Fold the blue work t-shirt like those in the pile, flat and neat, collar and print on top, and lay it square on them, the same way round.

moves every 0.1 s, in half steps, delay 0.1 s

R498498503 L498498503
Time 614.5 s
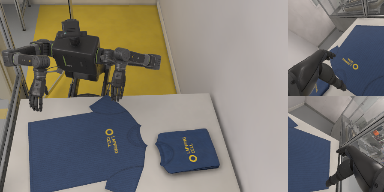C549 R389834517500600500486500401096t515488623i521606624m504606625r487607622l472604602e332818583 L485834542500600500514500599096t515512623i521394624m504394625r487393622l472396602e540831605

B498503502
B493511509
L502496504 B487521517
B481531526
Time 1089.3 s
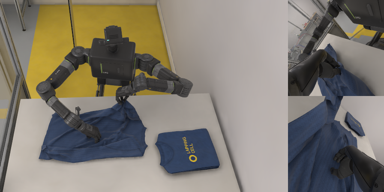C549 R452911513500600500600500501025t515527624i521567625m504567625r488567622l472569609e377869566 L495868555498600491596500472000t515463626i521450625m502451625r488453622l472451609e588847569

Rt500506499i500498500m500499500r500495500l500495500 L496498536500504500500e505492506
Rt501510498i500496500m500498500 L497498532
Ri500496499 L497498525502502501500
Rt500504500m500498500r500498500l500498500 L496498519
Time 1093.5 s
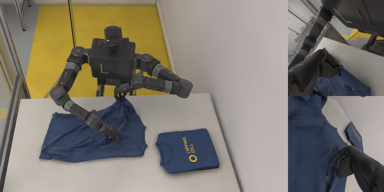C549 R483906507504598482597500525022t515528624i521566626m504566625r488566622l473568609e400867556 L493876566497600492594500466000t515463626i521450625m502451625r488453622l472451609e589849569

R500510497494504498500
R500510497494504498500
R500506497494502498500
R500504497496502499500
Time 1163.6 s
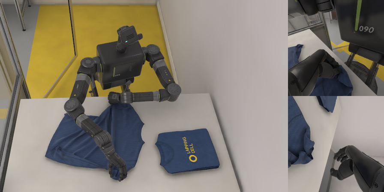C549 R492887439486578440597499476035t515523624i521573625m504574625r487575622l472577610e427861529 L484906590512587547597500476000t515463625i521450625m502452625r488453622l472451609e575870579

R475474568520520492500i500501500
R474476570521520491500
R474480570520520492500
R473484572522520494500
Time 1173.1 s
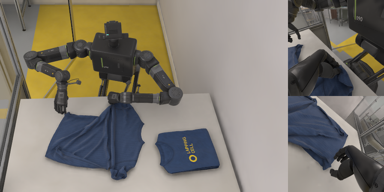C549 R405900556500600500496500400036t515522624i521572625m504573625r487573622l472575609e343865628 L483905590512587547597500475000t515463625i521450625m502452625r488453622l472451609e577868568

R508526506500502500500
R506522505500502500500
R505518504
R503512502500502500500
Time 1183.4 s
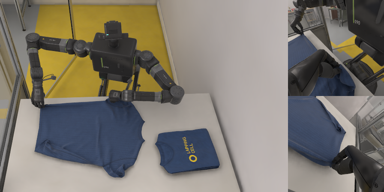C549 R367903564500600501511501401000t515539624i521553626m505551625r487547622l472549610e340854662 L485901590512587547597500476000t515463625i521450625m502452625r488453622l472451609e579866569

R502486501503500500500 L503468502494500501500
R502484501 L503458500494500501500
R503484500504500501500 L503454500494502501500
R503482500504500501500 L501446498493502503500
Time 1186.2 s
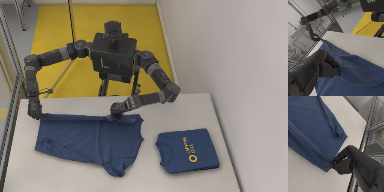C549 R370895538496595532510532406000t515540624i521553626m505550625r487547622l472549610e347862618 L490875530501600502594500466000t515462625i521450625m502452625r488453622l472451609e569852562

R503508490 L505526476494500501500
R503506492503500500500 L504524481494500501500e498504499
R501504496 L503520485
R502504497502500501500 L504516488496500502500
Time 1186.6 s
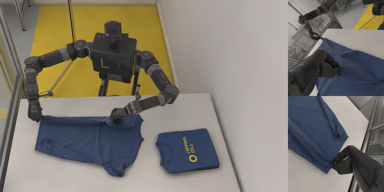C549 R370897536496594534510534407000t515540624i521553626m505550625r487547622l472549610e349862615 L491881524500600498594500465000t515462625i521450625m502452625r488453622l472451609e568855561

R502502497502500501500 L503512492
hold
hold
hold
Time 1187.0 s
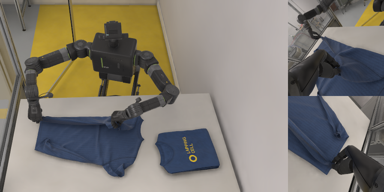C549 R371898535496593536510536407000t515540624i521553626m505550625r487547622l472549610e349863613 L491884522499600497594500465000t515462625i521450625m502452625r488453622l472451609e568856561

hold
L502498501
R500498503
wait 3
R499496504 L501492508
R498494506 L498486516503500500500
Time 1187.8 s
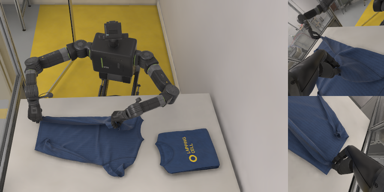C549 R370898535496593535510536407000t515540624i521553626m505550625r487547622l472549610e349863614 L491884522499600497594500465000t515462625i521450625m502452625r488453622l472451609e568856561

R499492509497500500500 L496476526
R499490512496500499500 L494470535504500498500
R497488515496500499500 L493464547507498497500
R495486516496500499500 L492462556510498497500
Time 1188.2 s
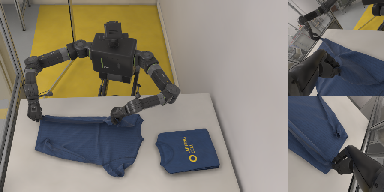C549 R370897537497594534510534406000t515540624i521553626m505550625r487547622l472549610e348863615 L490880527500600499594500465000t515462625i521450625m502452625r488453622l472451609e569854562

R496488519493498500500 L490468562510498497500
R496490519493500500500 L490476565510498497500e513486507
R495494521494500498500 L491484567510496497500
R498496520494500498500 L491492570512496497500
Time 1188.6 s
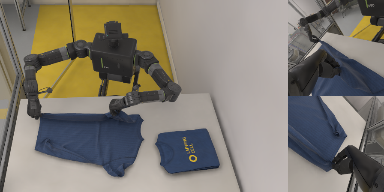C549 R369895540497595530510530405000t515540624i521553626m505550625r487547622l472549610e346862620 L488874540502600505594500467000t515462625i521450625m502452625r488453622l472451609e571852563

R496496522496500499500 L490498572512498497500
R496496522494500501500e490492527 L491502570511498498500
R496496519494500501500 L492502566510498497500
R496496519496500499500 L493502561510498497500
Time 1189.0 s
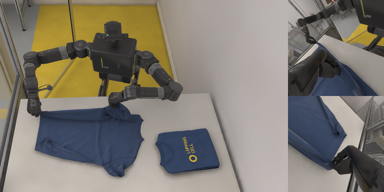C549 R367895544497597526511526404000t515540624i521553626m505550625r487547622l472549610e344862626 L486874554504599513595500469000t515462625i521450625m502452625r488453622l472451609e573852564

R498498516496500499500 L495504555510498497500
R498498513496500499500 L497504545508498499500
R500498510 L498504533506498499500
R501498508 L500504524
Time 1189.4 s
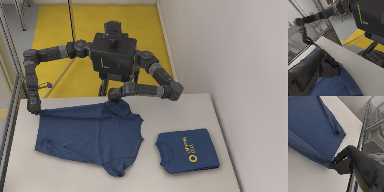C549 R367895547497597523511523403000t515540624i521553626m505550625r487547622l472549610e342861631 L485875564506598519595500470000t515462625i521450625m502452625r488453622l472451609e574852565

R501496506 L499502514
R500496503 L501498506502500501500
hold
L502498501
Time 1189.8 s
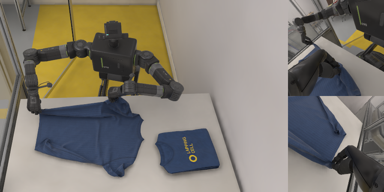C549 R367895547498597523511523403000t515540624i521553626m505550625r487547622l472549610e342861632 L484876566506598520596500471000t515462625i521450625m502452625r488453622l472451609e575853565

hold
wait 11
R503498507497500500500 L501500508501500498500
R502498511496500499500 L501504516504498498500
R499498519496500499500 L502508524507498497500e505498504
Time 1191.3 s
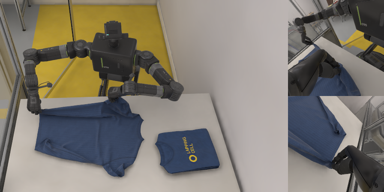C549 R367895547498597522511523403000t515540624i521553626m505550625r487547622l472549610e342861632 L484876567506598520596500471000t515462625i521450625m502452625r488453622l472451609e575853565

R500498524493500500500 L502512531508498499500
R501500530490500500500 L501516540511498498500
R501504533488500499500 L499522546512496497500
R500506534490500497500 L499526546515496496500
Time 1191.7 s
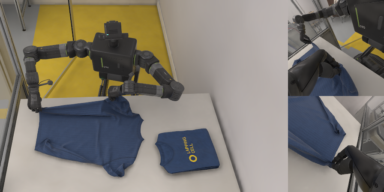C549 R366895551498598518511518402000t515540624i521553626m505550625r487547622l472549610e340860639 L484878573507596526596500472000t515462625i521450625m502452625r488453622l472451609e576853566

R500508537488500499500 L500530547515496496500
R500508537488500499500 L500532547515498496500
R500508537488500499500 L502534546512498497500
R500510534487500498500 L501536543512498497500
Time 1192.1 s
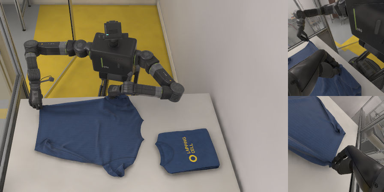C549 R366897558498600510511510401000t515540624i521554626m505550625r487547622l472549610e339858651 L484884582509593536597500474000t515462625i521450625m502452625r488453622l472451609e577857566

R501514533488500499500 L499540542511498498500
R501518530490500497500 L500538537508498499500e505516504
R500518527491500499500 L503538534508498499500e504514505
R501514523491500499500 L503532527508498499500
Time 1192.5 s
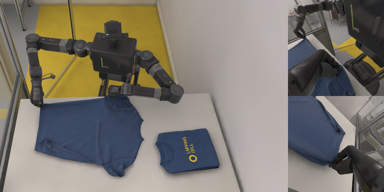C549 R366901564499600502511502401000t515540624i521554626m505550625r487547622l472549610e340854662 L483892590511590543597500475000t515462625i521450625m502452625r488453622l472451609e577861567

R500510520 L501528523
R499508514496500499500 L503520517503500500500
R500506510496500499500 L503514512503500500500
hold
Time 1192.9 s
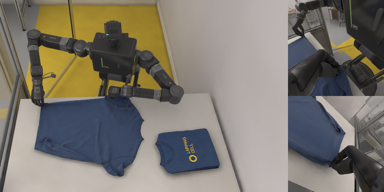C549 R366903568500600497511497401000t515540624i521554626m505550625r487547622l472549610e341851668 L483898595511588546597500476000t515462625i521450625m502452625r488453622l472451609e578864568

hold
L502498501
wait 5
R502498501
hold
hold
hold
hold
L502498501
R503494500 L502494501
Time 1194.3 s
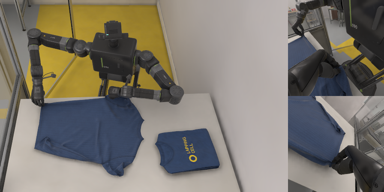C549 R365904568501600496511496401000t515540624i521554626m505550625r487547622l472549610e341850669 L483899596511587547597500476000t515462625i521450625m502452625r488453622l472451609e578865568

R504492498502500501500 L501486498
R504488495504500501500 L502480497497502500500
R502486494 L503474492494502501500
R501482491504500501500 L503468490494502501500
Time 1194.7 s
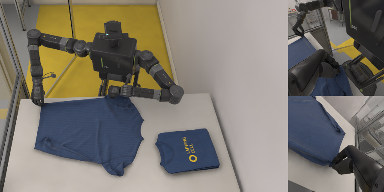C549 R366903567500600498511498401000t515540624i521554626m505550625r487547622l472549610e341851668 L483896595512588546597500476000t515462625i521450625m502452625r488453622l472451609e578864568

R503482490506500502500 L502462487493502503500
R503480485507500500500 L504458481492502504500
R503482482509500501500 L505458476490502503500
R504482478509500501500 L505456466489502502500
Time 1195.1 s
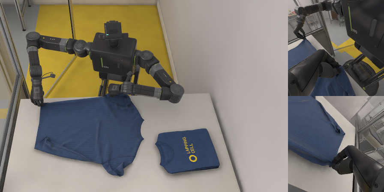C549 R366900565500600502511502401000t515540624i521554626m505550625r487547622l472549610e340853664 L484889591511591541597500475000t515462625i521450625m502452625r488453622l472451609e577861567

R505482476510500503500 L504456461489502502500e496470495
R503484475510500503500 L506458455488504503500
R504484474510500503500 L508466451488502503500
R504488474509500501500 L508472449488502503500
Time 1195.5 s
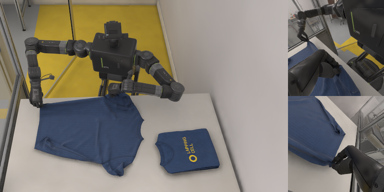C549 R366897560499600509511509401000t515540624i521554626m505550625r487547622l472549610e339857654 L484881582510594533596500473000t515462625i521450625m502452625r488453622l472451609e577855566

R506488472509500501500 L507476443488502503500
R506492472509500501500 L506480440486502505500
R506494472510500503500 L507484439486502505500
R506494472510500503500 L507490439485502504500e492490497
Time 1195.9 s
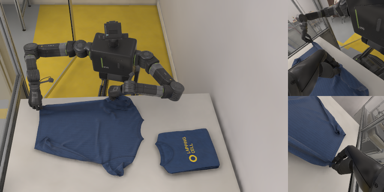C549 R367896554498599516511516402000t515540624i521554626m505550625r487547622l472549610e340860644 L485877570507597525596500472000t515462625i521450625m502452625r488453622l472451609e576854566

R506496472509500501500 L509496440486504502500e497492498
R504498471509500501500 L508500441488504503500
R503504472509500501500 L508506441488504503500
R503504472509500501500 L507510443488504503500
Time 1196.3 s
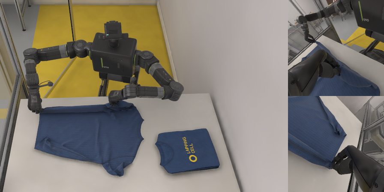C549 R367895549497597522511523403000t515540624i521554626m505550625r487547622l472549610e341862634 L486877558505598517595500470000t515462625i521450625m502452625r488453622l472451609e575853565

R504506474509500501500 L508514444488504503500
R505506476508500503500e511498464 L508516449488502503500
R505506479506500502500 L506520450489502505500
R504506481506500502500 L505528452490502503500
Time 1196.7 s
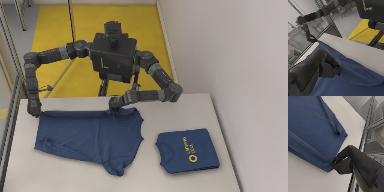C549 R368897543496596528510528405000t515540624i521554626m505550625r487547622l472549610e344863626 L487880546503600509595500468000t515462625i521450626m502452625r488453622l472451609e573854564

R503510482507500500500 L505536452490502503500
R505512484506500502500 L506540457490502503500e496514499
R503512485504500501500 L505542462492502504500e497514500
R504512488504500501500 L505538469493502503500
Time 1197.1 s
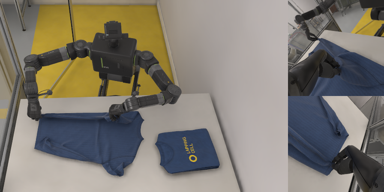C549 R368900540496594533510533406000t515540624i521554626m505550625r487547622l472549610e346864620 L488888536501600503594500466000t515462625i521450626m502452625r488453622l472451609e572858563

R503512490504500501500 L503536475494502501500
R503510492504500501500 L502528480494500501500
R502508494504500501500 L502526484496500502500
R502506494504500501500 L504524488496502502500
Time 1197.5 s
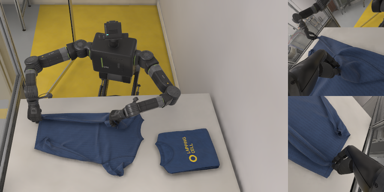C549 R368902538496593536510536407000t515540624i521554626m505550625r487547622l472549610e348864617 L488895531500600499594500465000t515462625i521450626m502452625r488453622l472451609e571861563

R502506494504500501500 L503520492
R502504497 L502516494497502500500
R503504500502500501500 L501514496497500500500
R502504501 L502510497
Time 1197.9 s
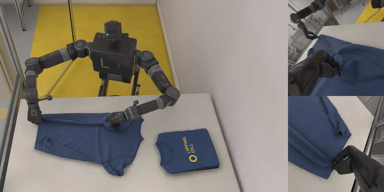C549 R368904536496592538510538408000t515540624i521554626m505550625r487547622l472549610e349865615 L488899529499600498593500464000t515462625i521450626m502452625r488453622l472451609e571863563

R502502501502500501500 L503508500
hold
hold
L502498501
